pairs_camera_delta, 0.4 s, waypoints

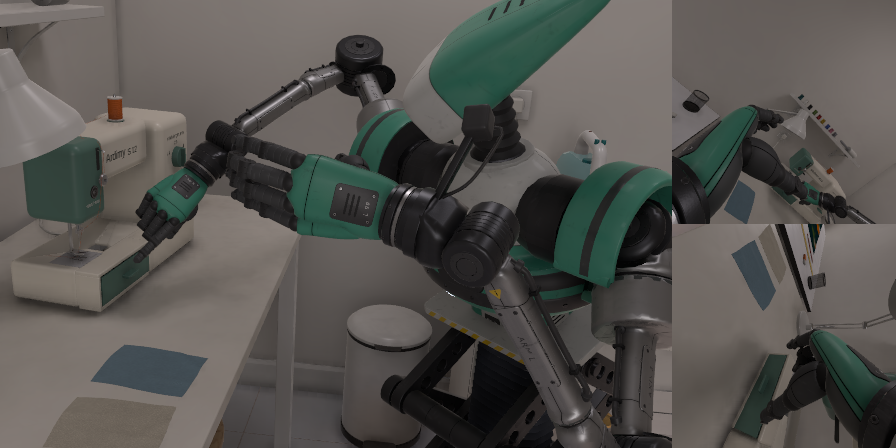R -312 36 1207, -57 72 39, -23 32 -92, 72, tips 15 -12 123, 16 106 124, 6 44 75, -10 40 67, -21 39 60. L -44 -71 723, -43 -34 83, 87 7 48, 96, tips 15 12 123, 21 -106 124, 4 -106 125, -13 -107 122, -28 -104 102. Camera 554, 5 -94 -33

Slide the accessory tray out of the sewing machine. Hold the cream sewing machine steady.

R: position x=+0 y=+8 z=+3 grip=-1 thumb thumb_x=+0 thumb_y=+0 thumb_z=+0 index index_x=+0 index_y=+0 index_z=+0 middle middle_x=+0 middle_y=+0 middle_z=+0 ring ring_x=+0 ring_y=+0 ring_z=-1 little little_x=+0 little_y=+0 little_z=-1 | L: position x=-1 y=+2 z=-1 rotation rx=+0.1 ry=+0.0 rz=-0.1
